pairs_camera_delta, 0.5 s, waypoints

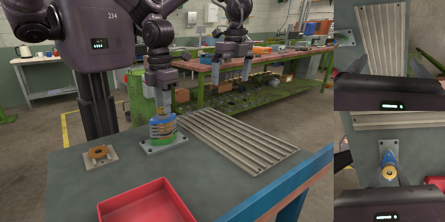R -11 -11 557, 6 91 40, 54 31 -78, 37. L 215 -107 608, 4 92 40, 93 -17 31, 110. Base. Camera 1219, -4 -92 -40

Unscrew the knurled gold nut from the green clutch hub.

R: position x=-5 y=+0 z=+0 rotation rx=-3.2 ry=-57.9 rz=-24.5 grip=-10 | L: position x=-1 y=+0 z=+0 | base forward=+0 left=+0 turn_left=+0.0
